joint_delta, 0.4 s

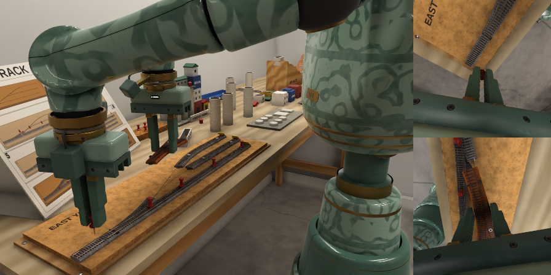R joints 76 -1 -92 64 -135 97 -29, 477 44 84, 0 1 -100, 91 -41 -1, 29. L joints 76 29 -90 55 -123 88 -109, 578 273 68, 0 0 -100, -94 34 0, 9. Torso joints 425. Base. Camera 463 709 318, -10 -94 -31, -99 12 -3

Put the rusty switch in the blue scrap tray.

R500503500504500500501472 L501500499503499501503492 B484480503
